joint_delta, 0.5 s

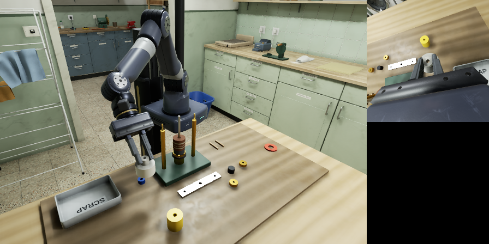R joints 65 43 67 47 50 102, 440 -513 975, 69 -14 -71, -21 -98 0, 23. Torso joints 436. Base. Camera 849 -804 1360, -59 65 -48, 73 68 1

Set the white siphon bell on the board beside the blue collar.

R502580524577435387494 B500500500
